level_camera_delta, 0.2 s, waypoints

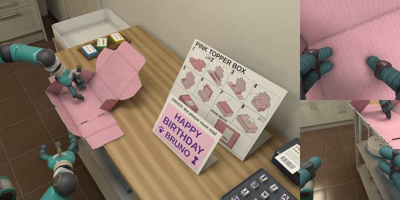R -346 876 672, -37 30 88, 92 3 38, 84, tips 0 -51 145, 12 50 147, -12 50 147. L -312 890 977, 43 89 13, 15 7 -99, 50, tips 0 34 145, 12 -33 146, -12 -33 146. Base. Camera 912, 0 69 72, 100 0 0

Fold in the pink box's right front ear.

R511496531495495495499i500500500m500500500 L500513500501500502507t500507501i500499500m500501501 B500500500
